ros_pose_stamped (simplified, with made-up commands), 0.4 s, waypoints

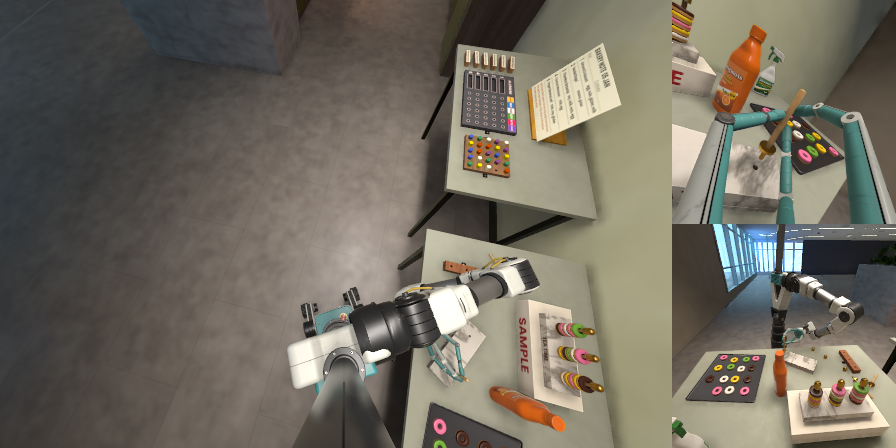R -186 -371 133, -96 -26 5, -26 97 0, 19, tips 0 -4 198, 16 14 200, -17 14 200. Base. Camera 126 -26 1039, 35 -10 -93, -29 -96 0
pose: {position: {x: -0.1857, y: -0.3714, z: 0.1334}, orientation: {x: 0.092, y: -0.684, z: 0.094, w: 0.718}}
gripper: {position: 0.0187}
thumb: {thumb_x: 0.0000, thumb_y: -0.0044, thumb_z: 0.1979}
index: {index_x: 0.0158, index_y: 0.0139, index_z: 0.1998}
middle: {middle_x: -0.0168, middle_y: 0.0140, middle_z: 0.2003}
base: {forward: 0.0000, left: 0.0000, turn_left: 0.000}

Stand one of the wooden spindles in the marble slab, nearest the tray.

pose: {position: {x: -0.1821, y: -0.3710, z: 0.1233}, orientation: {x: 0.092, y: -0.684, z: 0.094, w: 0.718}}
gripper: {position: 0.0041}
thumb: {thumb_x: 0.0000, thumb_y: 0.0022, thumb_z: 0.1954}
index: {index_x: 0.0156, index_y: 0.0097, index_z: 0.1997}
middle: {middle_x: -0.0164, middle_y: 0.0090, middle_z: 0.1994}
base: {forward: 0.0000, left: 0.0000, turn_left: 0.001}
